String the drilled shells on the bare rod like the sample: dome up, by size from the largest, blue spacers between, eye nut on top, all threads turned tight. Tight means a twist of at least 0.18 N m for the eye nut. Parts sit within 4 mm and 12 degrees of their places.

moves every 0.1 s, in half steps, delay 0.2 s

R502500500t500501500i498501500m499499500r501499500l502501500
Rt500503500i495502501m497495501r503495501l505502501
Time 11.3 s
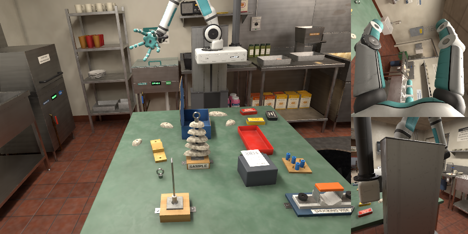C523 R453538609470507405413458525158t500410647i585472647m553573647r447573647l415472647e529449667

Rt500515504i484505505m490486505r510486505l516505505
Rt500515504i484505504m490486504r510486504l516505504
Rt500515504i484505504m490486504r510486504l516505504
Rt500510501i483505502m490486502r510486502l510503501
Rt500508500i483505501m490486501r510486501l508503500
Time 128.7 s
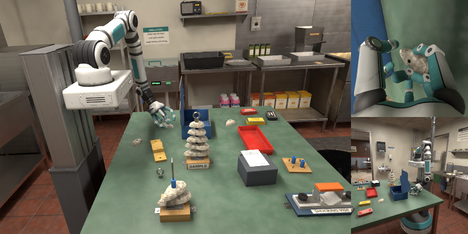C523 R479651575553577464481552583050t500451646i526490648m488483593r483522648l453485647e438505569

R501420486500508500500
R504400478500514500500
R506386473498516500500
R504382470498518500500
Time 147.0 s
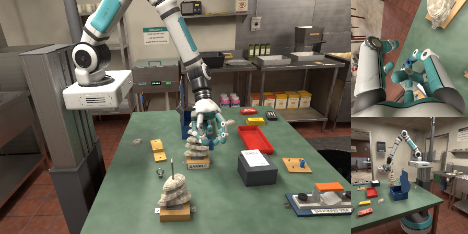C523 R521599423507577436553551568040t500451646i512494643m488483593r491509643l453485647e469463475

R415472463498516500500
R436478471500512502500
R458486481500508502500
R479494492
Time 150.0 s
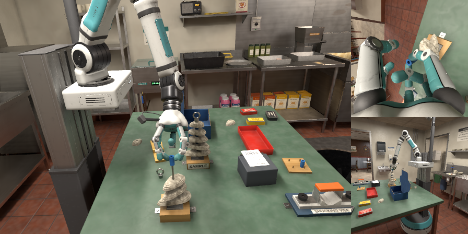C523 R491602407495577436564552557040t500451646i512494643m488483593r491509643l453485647e459459465

R498540500
R498532500
R496524500
R498512500
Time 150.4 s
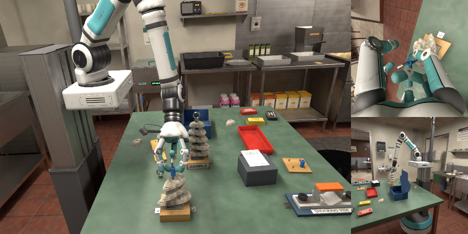C523 R491612407495577436564552557040t500451646i512494643m488483593r491509643l453485647e467466461

hold
hold
hold
Ri506498500r496505500
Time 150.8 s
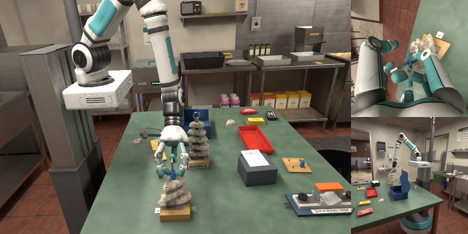C523 R491615407495577436564552557040t500451646i512494643m488483593r491509643l453485647e470469460

hold
Ri506498500r496505500
Ri506498499r496505499
Ri507499499r497506499
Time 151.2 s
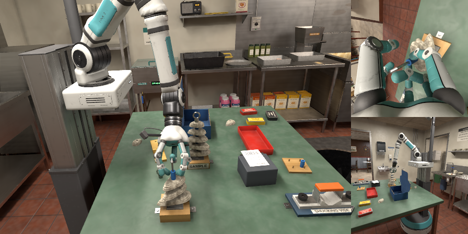C523 R491615407495577436564552557042t500451646i514493643m488483593r489511642l453485647e470469460

Ri510498502r495509502
Ri510498504r496509504
Ri507499504
Rr499504503
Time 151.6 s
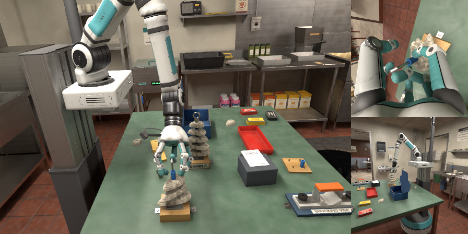C523 R491615407495577436564552557048t500451646i524491643m488483593r484520643l453485647e470469460

hold
hold
R499474514
R502450528500502498500
R509436537504506494500
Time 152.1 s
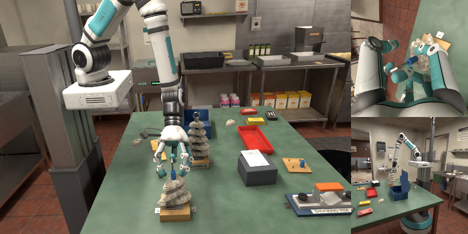C523 R491614408495577436563552557052t500451646i529491646m488483593r482525647l453485647e470469460

R521432540507512487500
R540440547514518477500
R556454554523524466500
R573464558529530458500
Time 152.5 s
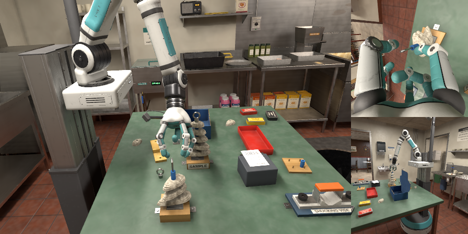C523 R494602415497578438569547555052t500451646i529491646m488483593r482525647l453485647e460459469

R583468564530536453500
R590472567532538453500
R590474569535540455500
R588474571537542457500
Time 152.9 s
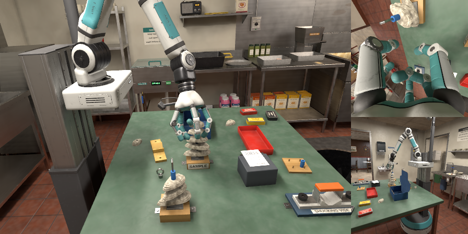C523 R513593430512589455591508540052t500451646i529491646m488483593r482525647l453485647e452453475

R584476576539546459500
R579480580541550463500
R575486584544552468500
R567492589546554476500
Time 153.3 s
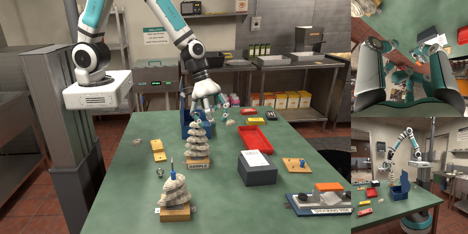C523 R530588445527592470596475510052t500451646i529491646m488483593r482525647l453485647e451452479

R560498594549554480500
R552504598551556486500
R546510603551556490500
R544516607552556494500
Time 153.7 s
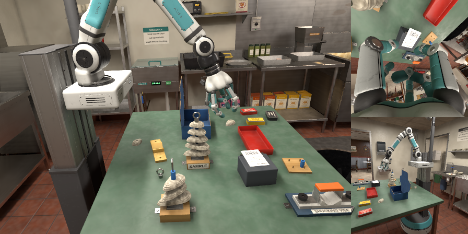C523 R548586468538592490581462455052t500451646i529491646m488483593r482525647l453485647e455453482

R541520609552556498500
R539524609550554502500
R537528607550554504500
R535534608551556506500
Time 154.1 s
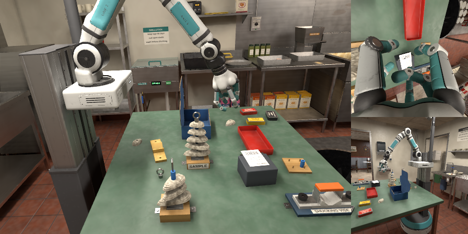C523 R558590492541591508550485415052t500451646i529491646m488483593r482525647l453485647e462457487

R532540606551558510500
R528546604549560514500
R522552603547560516500
R516560599548560518500
